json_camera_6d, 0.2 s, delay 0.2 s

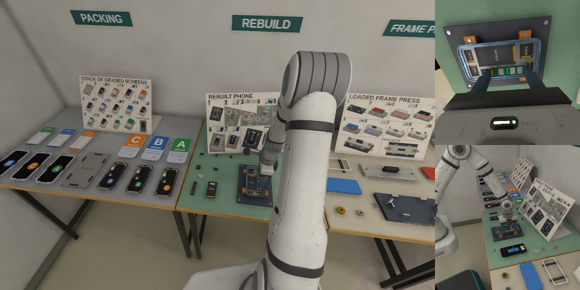R 191 143 867, -5 70 71, 14 -70 70, 73. Base. Camera 739, 0 -73 -69
{"arm": {"position": [0.191, 0.143, 0.867], "rotation": [-0.989, -0.134, 0.066, 0.141, -0.699, 0.701], "gripper": 0.073}, "base": [0.000, 0.000, 0.000]}

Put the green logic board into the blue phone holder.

{"arm": {"position": [0.190, 0.143, 0.867], "rotation": [-0.989, -0.134, 0.066, 0.142, -0.699, 0.701], "gripper": 0.088}, "base": [0.000, 0.000, 0.000]}
